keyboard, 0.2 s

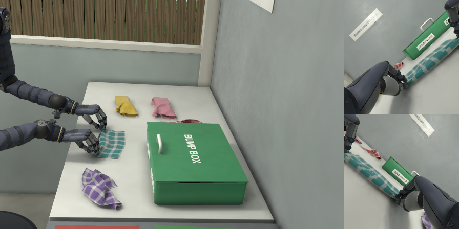R -242 807 1470, 60 80 2, 79 -59 14, 0, tips 14 38 125, 20 53 126, 4 52 125, -13 47 121, -27 49 109. L -246 807 1692, 60 80 1, -79 60 10, 0, tips 17 -40 125, 24 -53 127, 5 -50 125, -13 -47 122, -28 -49 109. Base. Camera 832, 3 39 92, 100 -8 0

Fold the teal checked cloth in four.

R> a4 f1 w1 l1 L> a4 f1 s1 l1
